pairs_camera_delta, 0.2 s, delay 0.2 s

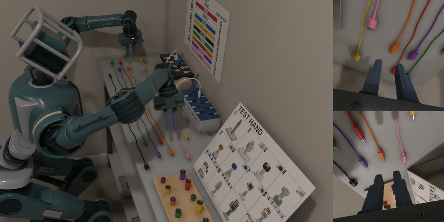R 21 57 1422, 14 97 19, 98 -17 14, 18. L -183 -303 1932, -5 63 78, -90 30 -30, 23. Base. Camera 951, 5 -83 -56

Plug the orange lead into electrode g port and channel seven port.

R: position x=+0 y=+52 z=+13 rotation rx=-12.4 ry=-7.0 rz=-2.3 | L: position x=-9 y=+41 z=+36 rotation rx=+9.7 ry=-0.8 rz=+11.8
